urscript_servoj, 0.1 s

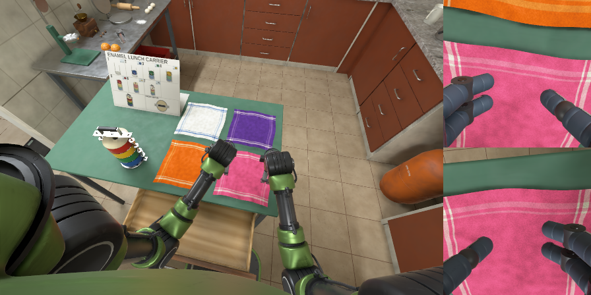R joints -20 -5 118 -13 -76 -161, 469 -107 903, 0 0 -100, -100 0 0, 46, tips 0 -32 146, 12 32 146, -12 31 147. L joints -25 -2 116 -16 -77 -156, 472 74 903, 0 0 -100, 100 0 0, 45, tips 0 31 145, 12 -30 147, -12 -31 147. Torso joints 661. Base. Camera 102 14 1653, 52 11 -85, 21 -98 0
servoj([-0.3471, -0.0799, 2.0591, -0.2268, -1.3191, -2.8181]) # right
rq_move(161) # right
set_thumb([0.000, -0.032, 0.146]) # right
set_index([0.012, 0.032, 0.146]) # right
set_middle([-0.012, 0.031, 0.147]) # right
servoj([-0.4324, -0.0425, 2.0198, -0.2823, -1.3362, -2.7309]) # left
rq_move(165) # left
set_thumb([0.000, 0.031, 0.145]) # left
set_index([0.012, -0.030, 0.147]) # left
set_middle([-0.012, -0.031, 0.147]) # left
set_torso([0.661])
set_base([0.000, 0.000, 0.0000])

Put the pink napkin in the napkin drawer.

servoj([-0.3454, -0.0877, 2.0188, -0.2288, -1.2718, -2.8086]) # right
rq_move(164) # right
set_thumb([0.000, -0.031, 0.146]) # right
set_index([0.012, 0.031, 0.147]) # right
servoj([-0.4311, -0.0468, 1.9761, -0.2851, -1.2894, -2.7184]) # left
rq_move(164) # left
